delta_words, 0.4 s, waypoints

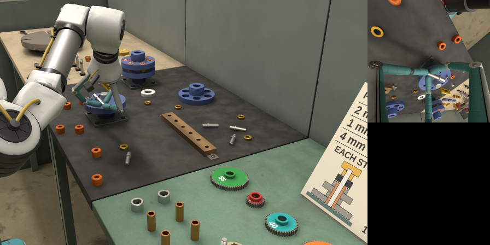R -218 470 1026, -17 90 40, -62 -42 66, 5, tips 0 -7 165, 9 5 166, -9 4 166. Base. Camera 524, 0 44 90, 100 -1 0

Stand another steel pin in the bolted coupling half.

R left 11 up 11 away 15 cw 36 tipleft 23 close 5t500502499i493499497m508498496 B500500500
